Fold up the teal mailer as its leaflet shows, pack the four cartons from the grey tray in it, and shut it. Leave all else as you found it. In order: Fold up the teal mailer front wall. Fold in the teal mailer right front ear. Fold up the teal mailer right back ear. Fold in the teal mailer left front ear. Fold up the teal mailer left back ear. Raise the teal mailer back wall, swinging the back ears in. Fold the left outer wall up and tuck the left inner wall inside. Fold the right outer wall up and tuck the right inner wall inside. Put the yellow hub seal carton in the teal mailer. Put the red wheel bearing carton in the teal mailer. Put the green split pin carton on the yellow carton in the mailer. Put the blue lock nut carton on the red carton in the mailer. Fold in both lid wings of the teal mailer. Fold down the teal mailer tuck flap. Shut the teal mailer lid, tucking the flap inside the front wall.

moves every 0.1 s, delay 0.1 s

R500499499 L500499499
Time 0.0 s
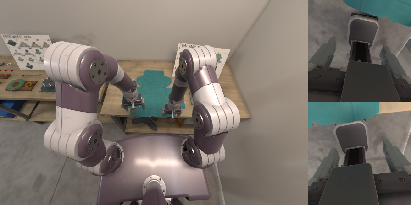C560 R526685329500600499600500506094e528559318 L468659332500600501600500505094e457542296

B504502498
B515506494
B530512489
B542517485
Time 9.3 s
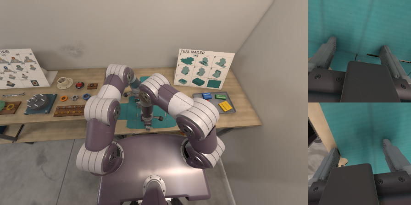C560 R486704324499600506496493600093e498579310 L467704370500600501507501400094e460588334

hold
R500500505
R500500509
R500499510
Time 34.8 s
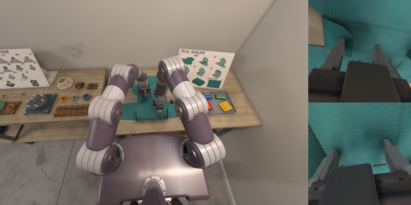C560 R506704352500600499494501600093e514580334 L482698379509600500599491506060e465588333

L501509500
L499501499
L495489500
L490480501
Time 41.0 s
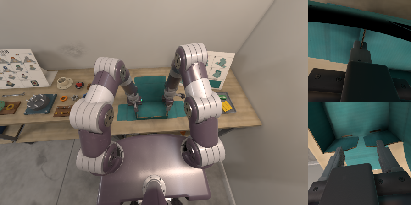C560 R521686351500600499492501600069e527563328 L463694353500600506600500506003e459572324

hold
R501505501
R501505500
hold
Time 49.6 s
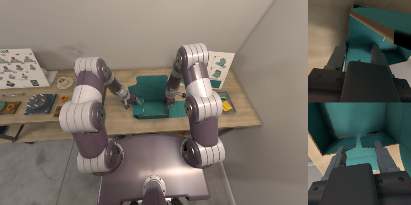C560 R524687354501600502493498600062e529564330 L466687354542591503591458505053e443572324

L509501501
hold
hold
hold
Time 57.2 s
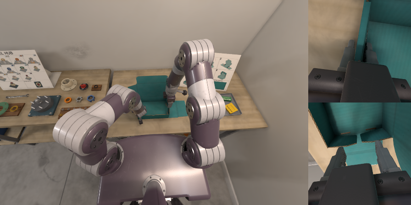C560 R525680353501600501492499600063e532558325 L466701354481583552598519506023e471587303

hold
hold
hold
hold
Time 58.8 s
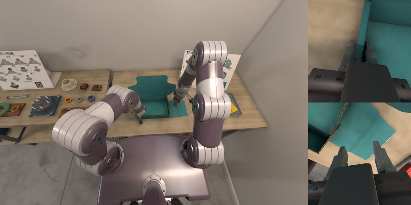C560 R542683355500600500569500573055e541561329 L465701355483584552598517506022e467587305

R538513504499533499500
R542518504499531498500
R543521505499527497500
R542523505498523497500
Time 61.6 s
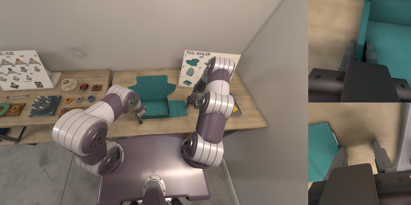C560 R572705358503600496600497507055e563583338 L465701355483584551598517505021e466587305

hold
R496499499
R493497498
R495493498500500502500
R496490498499500505500
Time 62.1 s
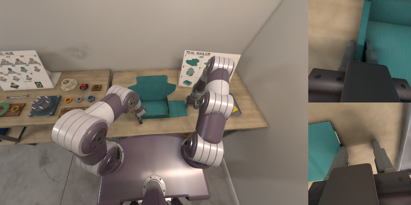C560 R571704358504600495600497507054e562582337 L465701355483584551598517505021e466587305

R496490498499500511500
R496492498498500517500
R495493498498500520500
R493492498499500520500
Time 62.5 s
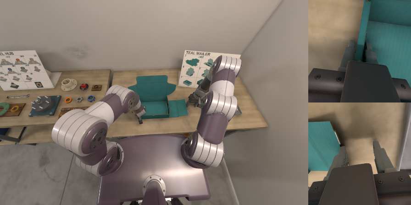C560 R570700358486599494599515506055e567580335 L465701355483584551598517505021e466587305

R490491498499499520500
R485491498499499520500
R478491498500500515500
R471491497501501509500
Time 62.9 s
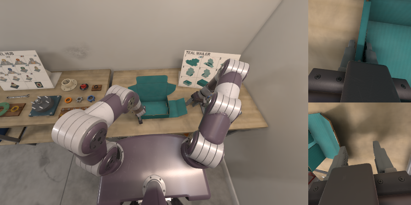C560 R565696358459591493591542506055e574582333 L465701355483584551598517505021e466587305

R466494497502501505500
R465497498502501502500
R470490499502501501500
R474481499
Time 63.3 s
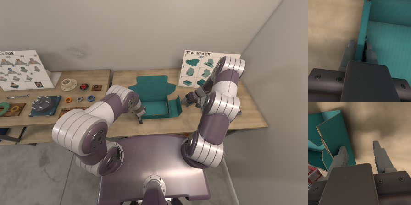C560 R552694357454589496588547505055e570580334 L465701355483584551598517505021e466587305

R475480499501500500500
R474484499
R473488498
R472492498
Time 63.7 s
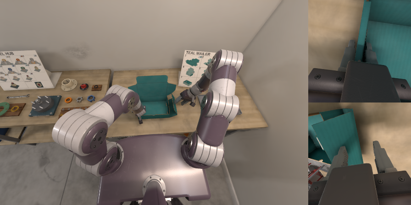C560 R541686356454589498589546506055e562572333 L465702355483584551598517505021e466587305

R469497498
R467501498500499501497
R469506498500499499500
R473510498500500498500
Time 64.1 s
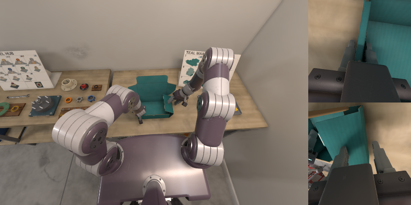C560 R528685355454589498588546506052e552569333 L465702355483584551598517505021e466587305

R483508498500500498500
R493504499
hold
hold
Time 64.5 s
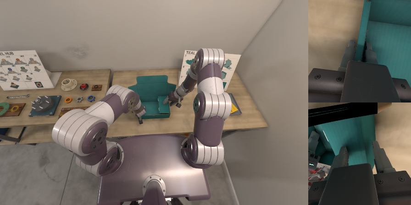C560 R521688355456590498590544506052e546571334 L465702355483584551598517505021e466587305

R501501500
R501501500500500499500
hold
hold
R500504500501500494497
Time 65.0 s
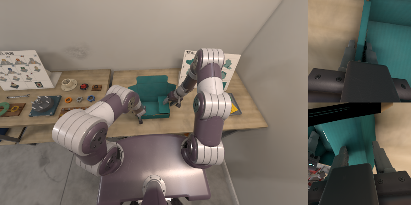C560 R521688355456590498590544505052e545571334 L465702355483584551598517505021e466587305

R499508500501500488500
R498509500501500485497
R498509499501500485493
R499510499501500485500
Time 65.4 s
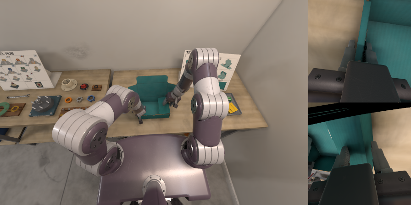C560 R521690355469595499595531506047e539570334 L465702355483584551598517505021e466587305

R500510500501500485497
R501509500501500486500 L499505499
R501508500501500488496 L498504499
R501507500501500489500
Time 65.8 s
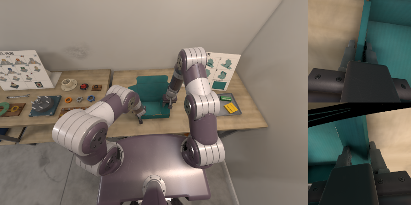C560 R521694355491600500599509506040e530570335 L465701355483584551598517505021e467587305

R502507500501500489497 L499502500
R503507500504499490500
R503507500507499492500 L499502500
R503506499508499494497
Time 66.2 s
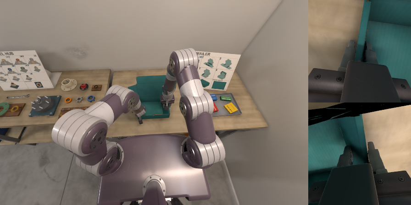C560 R522696355507600503600493506035e523572334 L465701355483584551598517505021e466587304

R504505499509499495500
R504504499510498495500
R505503499511498495500
R505504498512498496500
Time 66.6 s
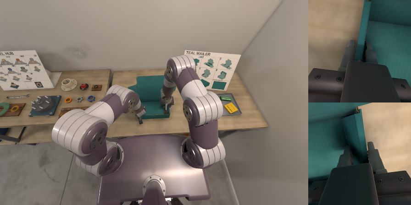C560 R523698356513598517599485507034e521575328 L465702355483584551598517505021e466587305

R505504498512498497500
R506505498512498496500e501514475 Le504504502
R506505498512498495505
R506506498512498495500
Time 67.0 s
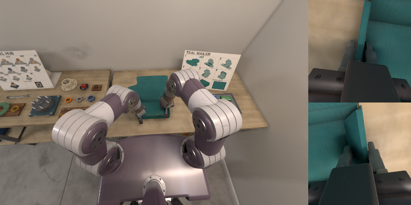C560 R523697356513593534598484507036e523578315 L466701355483584551599516505021e466587305

R506506498512499496500
R507506498512499496500e498515487 Le504504503
R507506498512499495490
R508507498508499495500e494510502
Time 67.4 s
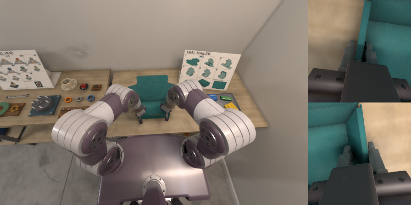C560 R523696357511586550598484507036e526582306 L466701355484584551599516505021e467586305

R507508497504501494490
R506509497501501495490
R505509497500501495500
R505512497
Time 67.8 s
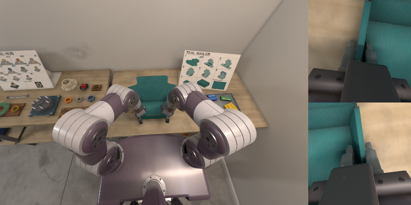C560 R524697357510582556598483507026e525584305 L465701355484584551599516505021e466587305

R505515497
R506518497500500496494e493515511
R507521497e493515514
R507521497498501495500
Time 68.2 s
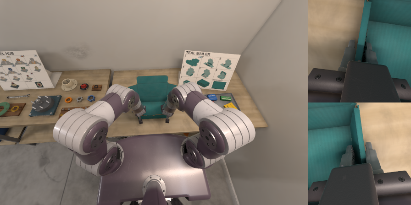C560 R524698358510581557598483507026e525585307 L465702356484584551599516505021e466587306

R506517498
R505514499e493512509
R505514499e493512510
Re493512507
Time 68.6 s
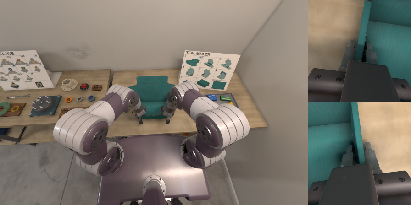C560 R525701357511582556598482507023e525587310 L465702356483584551599516505021e467588307

hold
R504513500
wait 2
R506513500
R507512500
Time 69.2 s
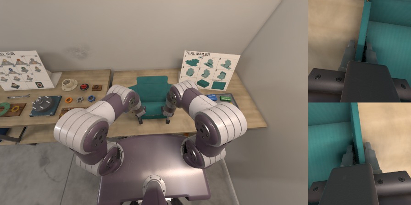C560 R525702357511583555598482507023e524587311 L465702356483584551599516505021e467588306

R509512501
R510513501
hold
hold
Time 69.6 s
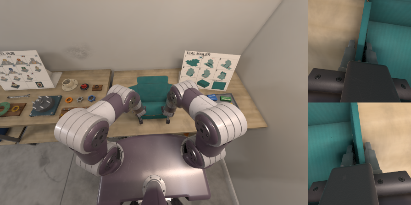C560 R526702357511583555598482507023e525587311 L466702356483584551599516505021e468588307

hold
R509513501502500496510
R508513501
R506512501
R505512501
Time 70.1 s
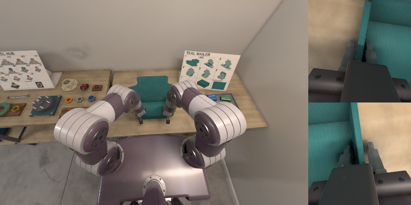C560 R526702356513584553598481507033e524587311 L466702356483584551599516505021e467588306

R505512502504500499500
R505512502504500499491
hold
hold
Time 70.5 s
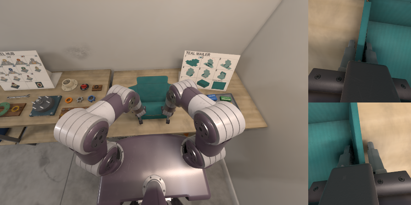C560 R526703356513584552598480507028e524587312 L466702356483584551599516505021e467588306

hold
hold
hold
R504506502
R503501502
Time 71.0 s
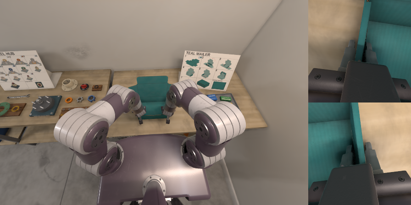C560 R526703356512585552598481508025e524587312 L466702356483584551599516505021e467588306

R502497502
R501494502505501498490
R500494502505501498490
R499496501504500499490
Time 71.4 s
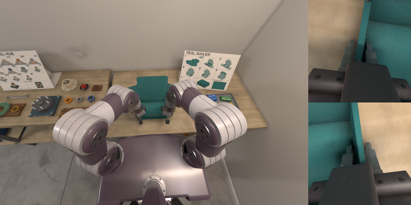C560 R525701355513584553598481507022e523585310 L465702355484584551599516505021e466587305

hold
R499498502503500497496
hold
hold
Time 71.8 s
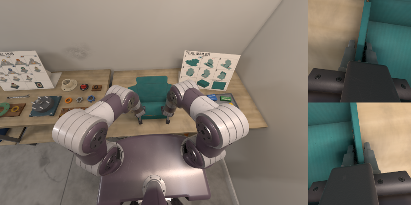C560 R525701355511583554598482507020e524585309 L465702355484584551599516505021e466588305

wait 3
R501501501
R503504501
R504505501
R505508501
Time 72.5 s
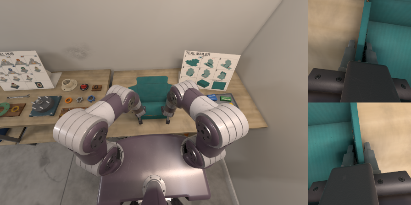C560 R525701356511583554598482507021e524586309 L465702355483584551599517505021e466588305

R505510501
R506512501502501496510
R506512501501500496490
R506512501501500496490
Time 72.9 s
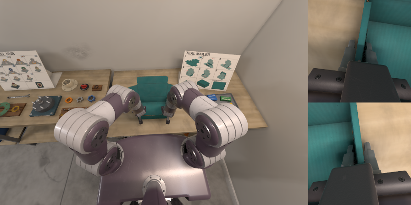C560 R526702356511583555598482507029e525587310 L466702356483584551599516505021e467588306

R505509502503500498490
R506510502503501497500
hold
hold
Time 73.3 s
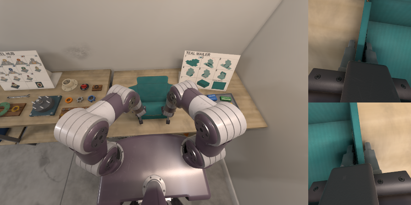C560 R526703356512583554598481507022e525587311 L466702356483584551599516505021e467588306

hold
R503501501503501497520 L499499499502500504522
R501493501502501497500 L499495497502500505500
R500487501499502498500 L499490497498499504500
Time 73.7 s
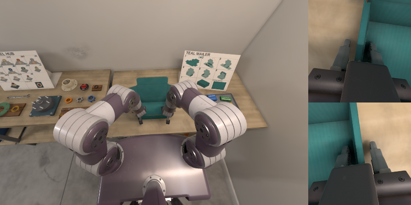C560 R526702355513584553598480507042e524587310 L465701355482584552598518505043e467587305

R500483500495503498500 L499485498494498502500
R500486498491503499500 L499486497490497501500
R500489498489502499500 L499489497488497500500
R500490499488503499500 L500490498487497499500
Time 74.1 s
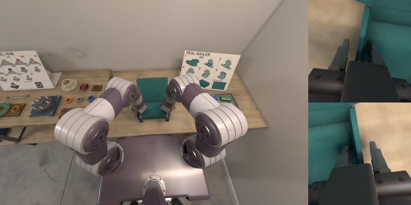C560 R525696355516588544598479505042e523579311 L465696354479588542598521505043e468581308

R500489498487503499500 L500489498487497499500
R500487497487503499500 L500487497487497500500
R501485497488503499503 L500485496487497500500
R501484497488503499500 L499484495487497499500
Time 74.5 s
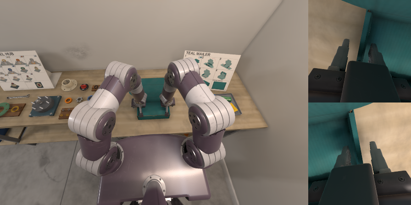C560 R525691354519595526598479505044e521571320 L465691352478595523598521505043e469572316

R501484496487502500500 L499485495487497499500
R502485495487501504500 L500485496488499495500
R505485495488501508509 L500485496489501491503
R520488495492498508500 L497485497492506491500
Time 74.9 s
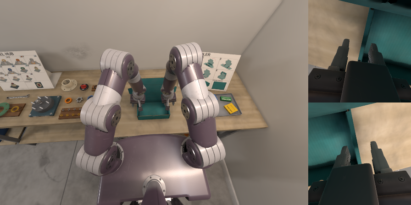C560 R526684352516598507598484506054e522562326 L465684351483598505599517504044e468564322

R544494492498493506508 L491486498495512494500
R560499491501491504500 L486488499497516497500
R565501491502491503505 L484490499498518498500
R565501495502492502500 L484491500499518498500
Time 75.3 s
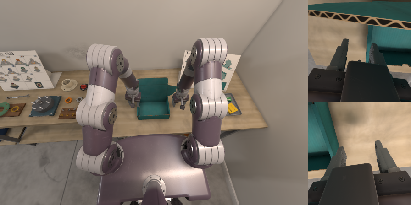C560 R545682350506600504598493516067e539558327 L461679351491600500598509485046e460559321

R564501499501493501503 L483490500499518499503
R564502502501494501500 L483490500499518499500
R565502505501495501503 L483491499499518499500
R564503505501496500500 L483491499499519499500
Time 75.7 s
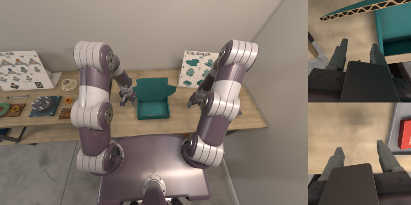C560 R572684349501600507597497525073e561559325 L453675351494600501591506459049e454556319

R564504504501497500503 L483491499499519499503
R563504505501497500500 L483491499499518499500
R562504505501496500503 L483491499499518499500
R563504504501496500500 L483491499499518498500
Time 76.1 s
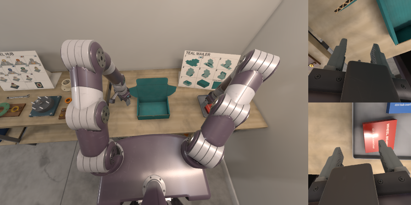C560 R599686352499600508595498530079e579565321 L446671352496600501576504435052e448553317

R563504505500497499503 L483491499499518498500
R563504505500497499500 L483490499500518499500
R562504505501496500504 L483490499500518499504
R562503505502496499500 L483491499499518499500
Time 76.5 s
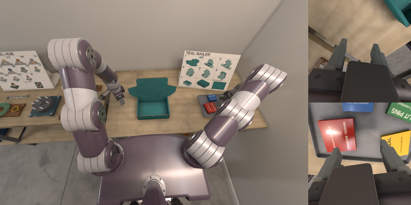C560 R627688354497600509593500535086e593576317 L439667352498600501555502417052e443550314

R561503505503497497500 L483491499499517499500
R545502503503498497500 L487493499499513499500
R521501500 L493497499
hold
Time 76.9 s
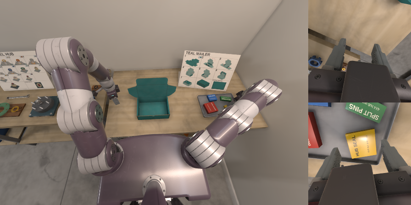C560 R648689356498599512592497539086e603593314 L433664352500600500536500407056e438549312

hold
hold
hold
hold
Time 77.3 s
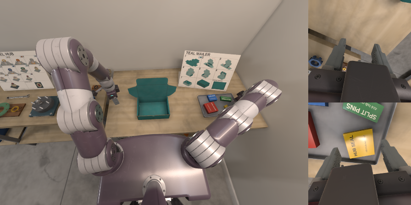C560 R649690356499599512592496539086e604594313 L433664352500600500536500407056e438549312

L499499498
hold
hold
R498501499499500500500
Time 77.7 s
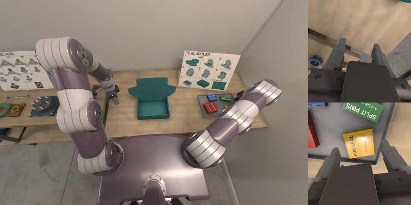C560 R649690356499599512592496539086e604594314 L433664351500600500536500407056e438549312

R497514502496500498500
R496527505494500497500
R497528504495501498500 L499500500
R499522501
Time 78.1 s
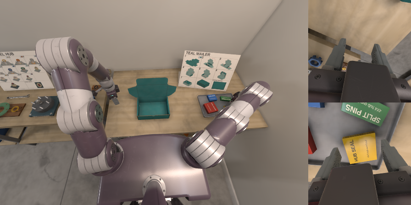C560 R648698358501600506592497539086e603600316 L433664352500600500536500407056e438549312

R500516499
R499511498
R499505498
R499501499
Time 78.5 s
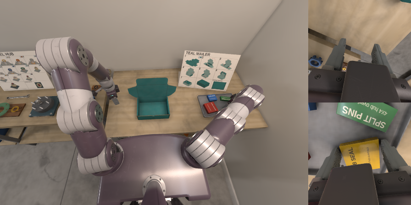C560 R648704358501600505592497539086e603609317 L433664352500600500536500407056e438549312

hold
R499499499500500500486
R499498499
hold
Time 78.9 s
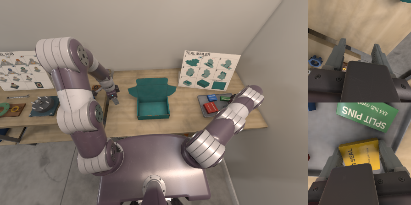C560 R648705358501600505592497539075e603609317 L433664352500600500536500407056e438549312

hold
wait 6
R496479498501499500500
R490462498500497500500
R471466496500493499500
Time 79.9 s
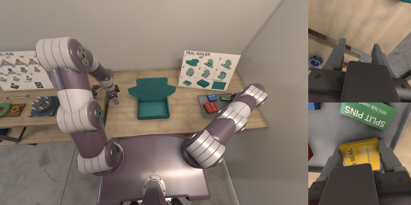C560 R647699357501600506592496540075e602605317 L432664351500600500536500407056e438549312

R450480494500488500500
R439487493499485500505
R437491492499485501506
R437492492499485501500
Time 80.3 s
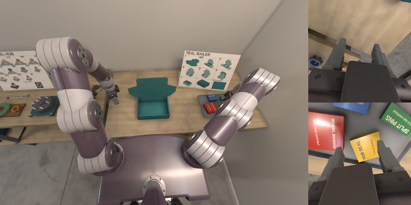C560 R626691356502600506583496556071e595583319 L433664352500600500536500407056e438549312

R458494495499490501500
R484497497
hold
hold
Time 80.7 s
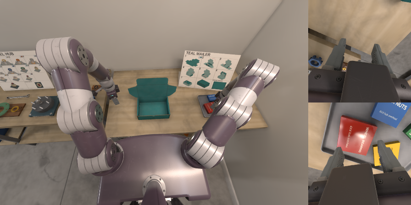C560 R613690354500600505576497565072e588574321 L433664352500600500536500407056e439549312

hold
hold
R523498498499500500509
R547498497498501500518
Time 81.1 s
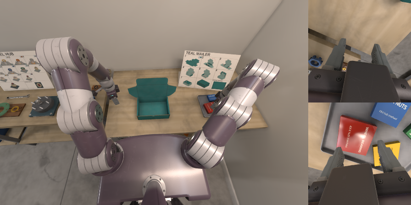C560 R614690354500600504576497565073e588574321 L433664352500600500536500407056e439549312

R556499496497501500500
R553499497497501499500
R533499497498501499500
R510498498
